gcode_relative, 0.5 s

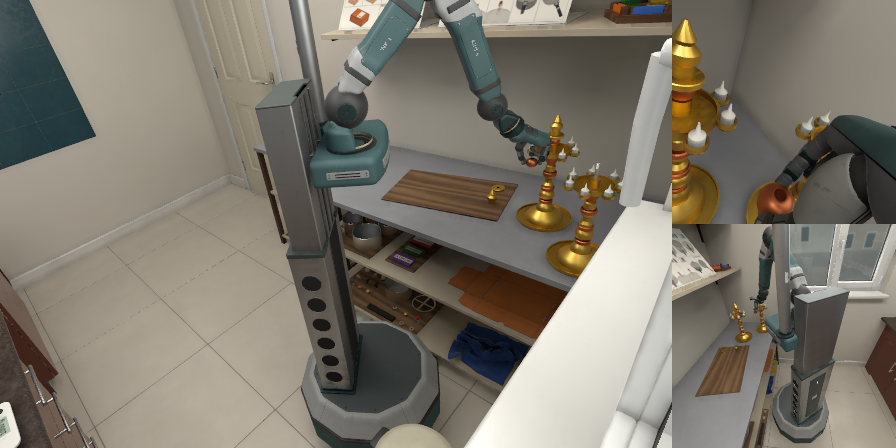R 561 120 301, 7 30 -95, 98 -21 0, 14, tips 15 27 124, 15 67 125, 6 44 63. Base. Camera 244 -1036 865, -21 82 -53, 98 15 -15

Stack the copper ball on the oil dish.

G91 G1 X85.1 Y-71.9 Z40.1 A0.2 B0.5 C-8.3 S0.0
